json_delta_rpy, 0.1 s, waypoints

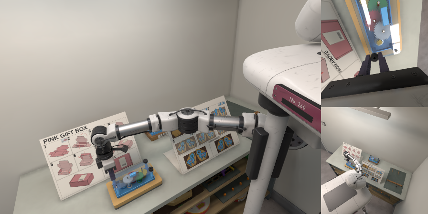R 315 700 96, 0 0 -100, -90 -43 0, 22. Base. Camera -270 436 730, 89 2 -46, -3 -100 -9

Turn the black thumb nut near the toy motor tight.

{"arm": {"position": {"x": 0.4, "y": -0.1, "z": 1.0}, "rotation": {"roll": 0.0, "pitch": 0.0, "yaw": 0.8}, "grip": 0.26}}
